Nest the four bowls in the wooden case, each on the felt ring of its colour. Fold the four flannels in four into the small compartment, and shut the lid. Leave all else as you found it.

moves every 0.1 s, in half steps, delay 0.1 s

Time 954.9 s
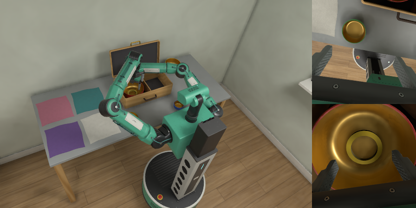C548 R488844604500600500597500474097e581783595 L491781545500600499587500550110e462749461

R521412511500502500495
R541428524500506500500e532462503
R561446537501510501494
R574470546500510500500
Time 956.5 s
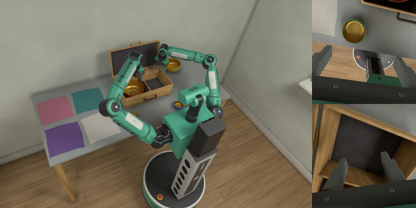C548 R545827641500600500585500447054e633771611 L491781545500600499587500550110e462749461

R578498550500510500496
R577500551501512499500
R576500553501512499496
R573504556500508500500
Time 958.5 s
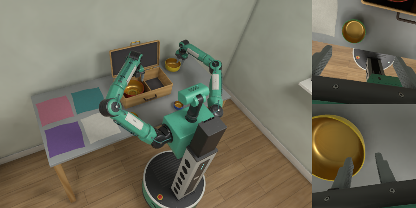C548 R594846692500600499577500436040e652789618 L491781546500600499587500550110e462749461

hold
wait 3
R499498496
hold
hold
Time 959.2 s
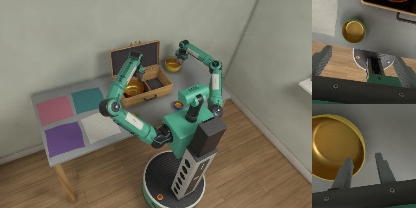C548 R593846691500600499577500436040e652789618 L491781546500600499587500550110e462749461

hold
R501500499
R503504497501500501496
R504512499
R506518500500500500496
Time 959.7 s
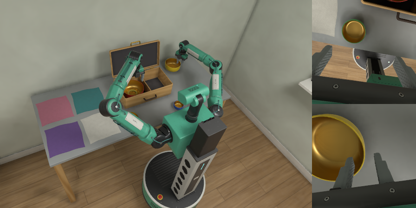C548 R594848691500600500577500436036e653790619 L491781546500600499587500550110e462749461

R506526500
R506530500500500500497
R504532499
R501532499
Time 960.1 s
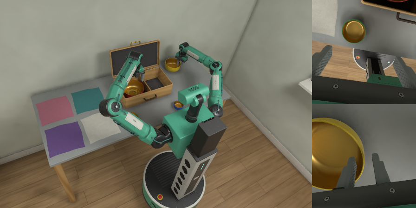C548 R595855692500600499577500436029e654793619 L491781546500600499587500550110e462749461

R500528497
R500522497500500500497
R501514499
R501506499
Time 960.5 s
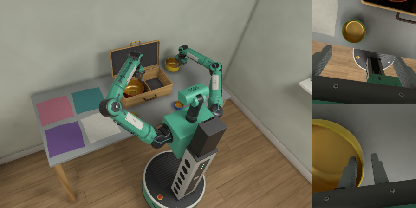C548 R595860692500600499577500436026e654795620 L491781546500600499587500550110e462749461

R500502497
hold
hold
R501496499
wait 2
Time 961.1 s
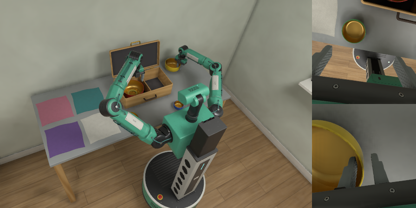C548 R595861692500600499577500436026e654796620 L491781546500600499587500550110e462749461

R500498497500500500474
hold
hold
R500498497500500500500
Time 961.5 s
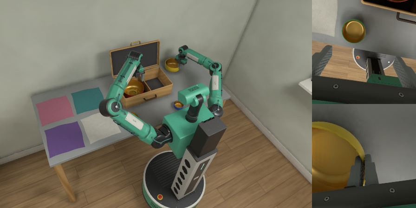C548 R595861692500600500577500436005e654796620 L491781546500600499587500550110e462749461

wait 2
R500494497
R502488496
R503478494
R503466494
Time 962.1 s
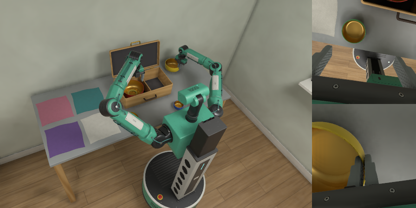C548 R595860692500600499576499436005e654795620 L491781546500600499587500550110e462749461

R502454493
R503446492e502476493
R505438487e505470490
R505434479503498503500
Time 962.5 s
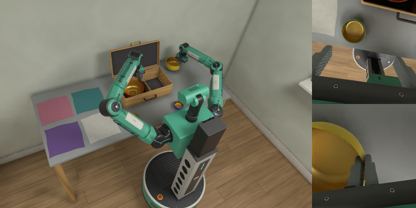C548 R596852691501600499577499436005e655792619 L491781546500600499587501550110e462749461

R507434464503496503500
R509436451501494501500
R510440440501492501500
R510444434501490501500
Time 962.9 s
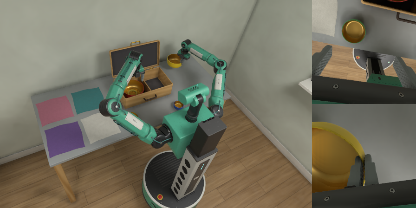C548 R598838682501600499579499438005e664783614 L491781546500600499587500550110e462749461

R511446433503492503500
R509446432503492503500e541476476
R504448431501490501500e531476477
R497450429501490501500e525478480
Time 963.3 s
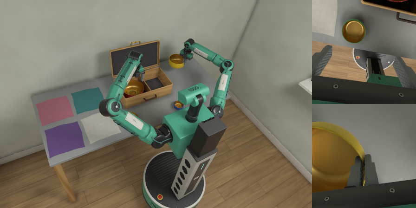C548 R600827668500600500583500444005e673778609 L491781546500600499587500550110e462749461

R483456428500492503500
R471462429500492503500
R458470436501490501500
R446476441503492503500
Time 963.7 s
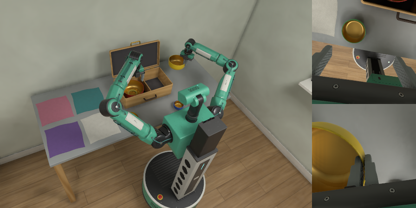C548 R595819653500600499587499450005e675774606 L491781546500600499587500550110e462749461

R437486446500494503500e466480501
R433492450500494503500e456480505
R430494456503494503500e452482506
R430496456503494503500e449484506
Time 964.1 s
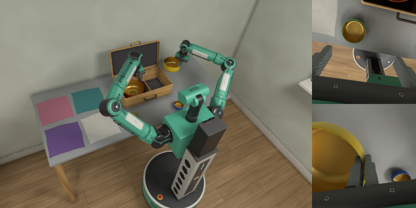C548 R581817642500600500589500455005e666770607 L491781546500600499587500550110e462749461

R431496457500494503500e447486505
R431496457500494503500e445488505
R430494459501496504500e443488503
R430494459501494504500e442488502
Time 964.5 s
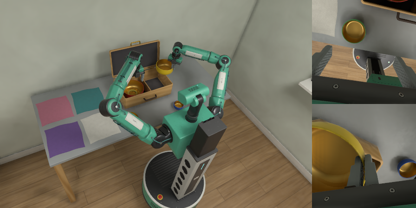C548 R566817633500600500591500459005e654767607 L491781546500600499587500550110e462749461

R431496457501494504500e441490500
R431496457503494503500e439492499
R431496457503496503500e438494497
R431496457500496503500e435494494
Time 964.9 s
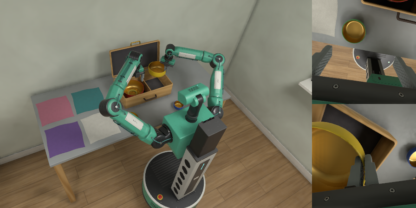C548 R550817624499600500593501463005e641764607 L491781546500600499587500550110e462749461

R431496457500494503500e434494493
R431496457501494504500e435496492
R432496459501494504500e437498490
R432496459501494504500e434500487
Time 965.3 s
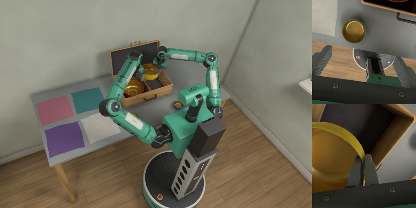C548 R534817615499600500594501466005e626763605 L491781545500600499587500550110e462749461

R432496459501494504500e431500484
R432496459e430502483
R432496459500496503500e431506481
R434502460501494504500e431510481
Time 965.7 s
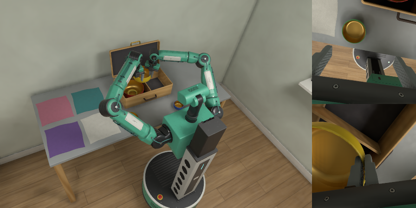C548 R519817607498600500595501470005e611763600 L491781545500600499587500550110e462749461

R441520465503494503500e440516485
R452536471503496503500e449520492
R471550480500498503500e469524501
R489556491e485526511
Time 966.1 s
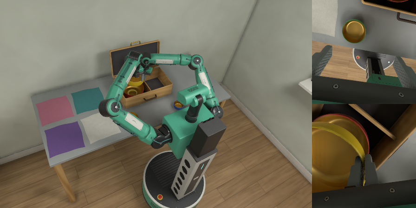C548 R506824599498600501596502473005e600767598 L490781545500600499587500550110e462749461

R500552497e495522513
R503544500e497518511
R501532499e498516510
R501524499e500514508
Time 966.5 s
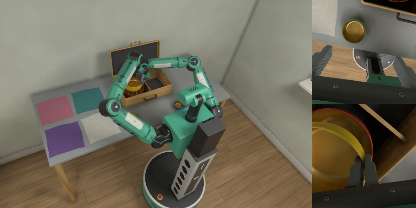C548 R505836599499600500596502473005e599771600 L491781545500600499587500550110e462749461

R504516499e500510506
R503508500e501508504
Re500504503
R501496499501500504500
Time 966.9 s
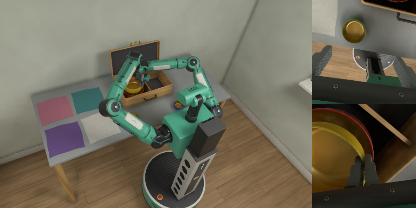C548 R505840599499600500596502474005e599772601 L491781545500600499587500550110e462749461

hold
hold
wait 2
R503494500
R504494502
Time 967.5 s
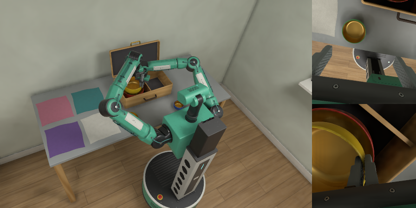C548 R505840599498600501596502474005e599772601 L491781545500600499587500550110e462749461

hold
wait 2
R503496497
R503500497
R501508499
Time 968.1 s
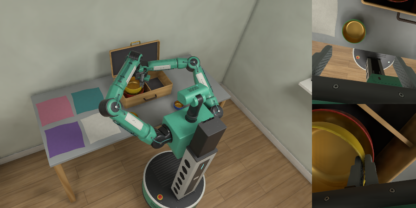C548 R505840599498600501596502474005e599772601 L491781545500600499587500550110e462749461

R501514499
R501516499
R501514499
R501508499
